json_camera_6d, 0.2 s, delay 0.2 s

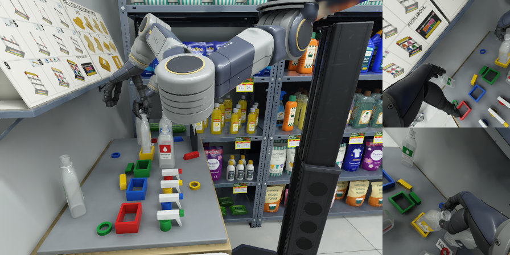R -237 -57 1027, 0 93 36, -94 12 -31, 19, tips 15 28 124, 24 61 125, 6 63 125, -10 42 56, -22 42 51. L -200 -79 669, 1 93 36, 96 8 -25, 96, tips 15 12 123, 21 -106 124, 4 -106 125, -13 -107 122, -28 -104 102. Base. Camera 563, -1 -93 -36
{"right": {"position": [-0.237, -0.057, 1.027], "rotation": [0.336, 0.338, -0.879, -0.942, 0.118, -0.314], "gripper": 0.019, "thumb": [0.015, 0.028, 0.124], "index": [0.024, 0.061, 0.125], "middle": [0.006, 0.063, 0.125], "ring": [-0.010, 0.042, 0.056], "little": [-0.022, 0.042, 0.051]}, "left": {"position": [-0.200, -0.079, 0.669], "rotation": [0.262, -0.351, 0.899, 0.965, 0.083, -0.249], "gripper": 0.096, "thumb": [0.015, 0.012, 0.123], "index": [0.021, -0.106, 0.124], "middle": [0.004, -0.106, 0.125], "ring": [-0.013, -0.107, 0.122], "little": [-0.028, -0.104, 0.102]}, "base": [0.000, 0.000, 0.000]}

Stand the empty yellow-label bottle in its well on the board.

{"right": {"position": [-0.238, -0.045, 1.032], "rotation": [0.336, 0.338, -0.879, -0.942, 0.117, -0.315], "gripper": 0.005, "thumb": [0.016, 0.038, 0.122], "index": [0.023, 0.056, 0.124], "middle": [0.006, 0.058, 0.123], "ring": [-0.011, 0.041, 0.057], "little": [-0.021, 0.041, 0.051]}, "left": {"position": [-0.200, -0.079, 0.669], "rotation": [0.262, -0.352, 0.899, 0.965, 0.082, -0.249], "gripper": 0.096, "thumb": [0.015, 0.012, 0.123], "index": [0.021, -0.106, 0.124], "middle": [0.004, -0.106, 0.125], "ring": [-0.013, -0.107, 0.122], "little": [-0.028, -0.104, 0.102]}, "base": [0.000, 0.000, 0.000]}
